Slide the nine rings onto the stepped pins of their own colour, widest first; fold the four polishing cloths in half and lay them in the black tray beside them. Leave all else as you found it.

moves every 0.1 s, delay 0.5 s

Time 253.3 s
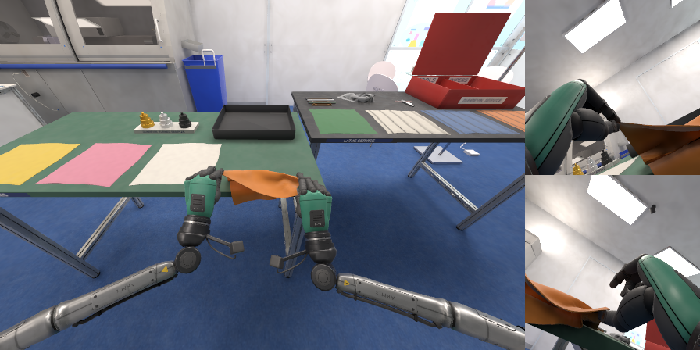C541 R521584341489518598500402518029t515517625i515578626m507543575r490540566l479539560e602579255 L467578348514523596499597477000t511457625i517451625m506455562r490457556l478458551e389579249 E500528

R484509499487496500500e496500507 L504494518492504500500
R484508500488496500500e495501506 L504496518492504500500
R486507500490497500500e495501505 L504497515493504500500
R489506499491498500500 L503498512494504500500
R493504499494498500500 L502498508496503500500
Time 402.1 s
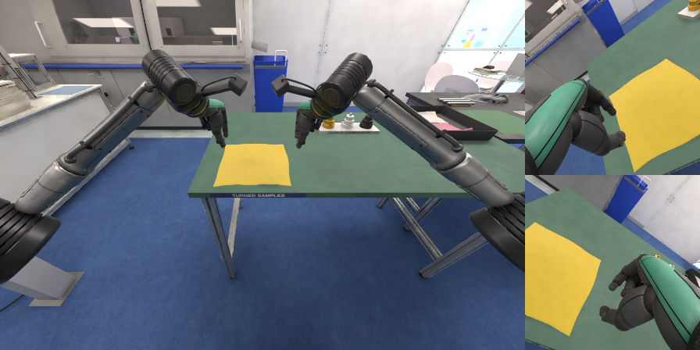C541 R521560364490599514501486599016t515525624i515568625m507544574r490540566l479539559e590551288 L470560363511599513498513401016t515475624i515432625m506457574r490460566l479461560e405555285 E500528

hold
hold
hold
R499503498501500500500t500497500i500503500 L499503498501500500500t500503500i500497500
R499506496502500500500t500491500i500509500 L499507496502500500500t500509500i500491500
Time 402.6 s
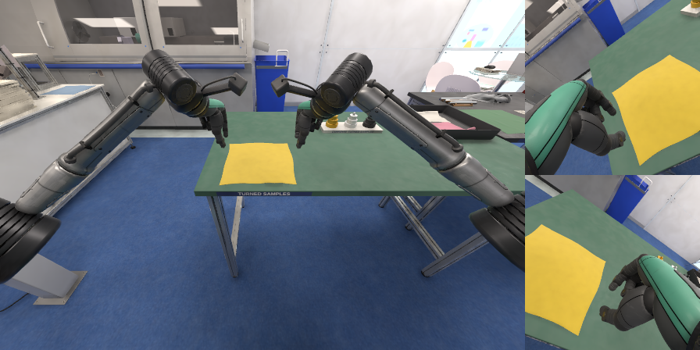C541 R521560364490599514501486599016t515525624i515568625m507544574r490540566l479539559e589551287 L469560363510599513498513401016t515475624i515432625m506457574r490460566l479461560e405555284 E500528

R499511494503500500500t500486500i500514500 L499512494503500500500t500514500i500486500
R497514493504500500500t500483500i500517500 L497515492504499500500t501517500i500483500
R497518491504499500500t500482500i500517500 L497518491504499500500t501518500i500482500
R497518491504499500500t500482500i500518500 L497519491504500500500t500518500i500482500
R497518491505500500500t500485500i500514499 L497520491504500500500t500515500i500486500
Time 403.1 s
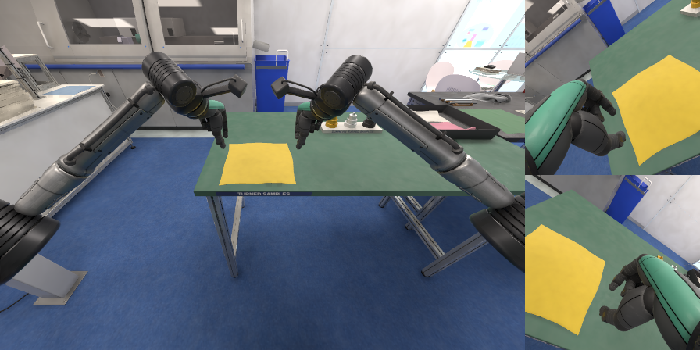C541 R521562363490598515501485599020t515522624i515571625m507544574r490540566l479539559e590552286 L469562362510598514498515401020t515478624i515429625m506457574r490460566l479461560e404556283 E500528

R497519491505500500500 L497520491505500500500
R497519492505499500500 L497520491505499500500
R498519493504499500500 L497520492505499500500
R498520494504500500500 L498521494504500500500
R498521495505500500500 L499521495504500500500
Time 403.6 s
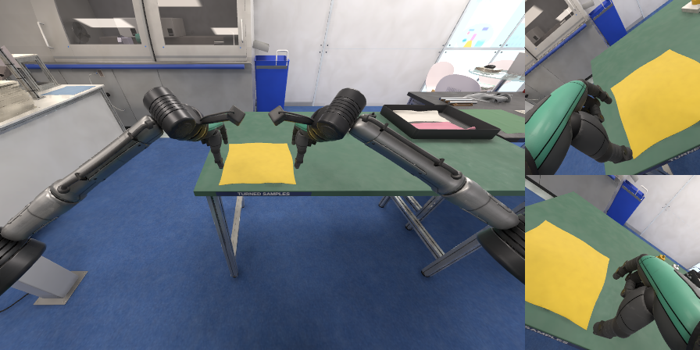C541 R520571359490597523501477597061t515496624i515599626m507544574r490540566l479539559e593558282 L468571358510597522499522402061t515505625i515401625m506457574r490460566l479461560e398562277 E500528

R499521497505500500500e505507492 L498521496505499500500
R499521498505499500500 L499521498505499500500e494506489
R500521499504499499500 L499522499504500500500
R500520499504500499500 L499521500504500500500
R500519500 L500520500
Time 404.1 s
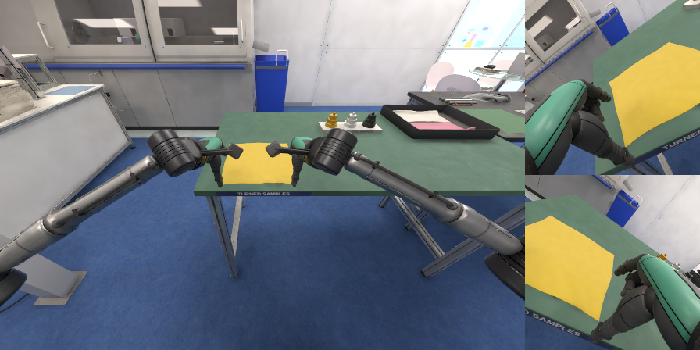C541 R518581356489595531500469595066t515492624i515601625m507544574r490540566l479539559e596564277 L467582354510595530500530405065t515508624i515400626m506457574r490460566l479461560e394567269 E500528

R500517501 L500517501
R500512501 L500513501
R500508500 L500508501
R500506500 L501506500
R500506500 L500506500
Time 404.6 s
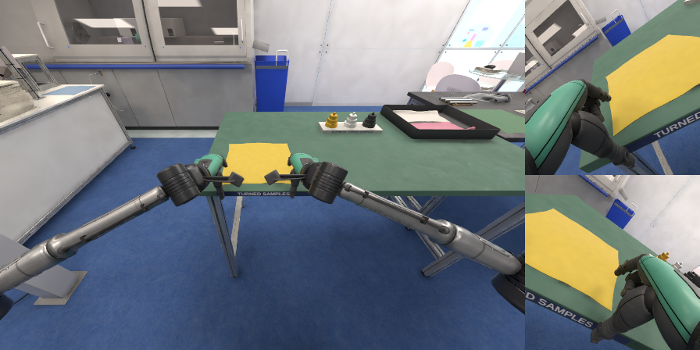C541 R518592356490592537499462593066t515492624i515601625m507544574r490540566l479539559e597568273 L466594354510592537501537407065t515508624i515400626m506457574r490460566l479461560e392571264 E500528

R500505500 L500506500
R500504500 L499504500
R500503499 L500502500
hold
Li500498499
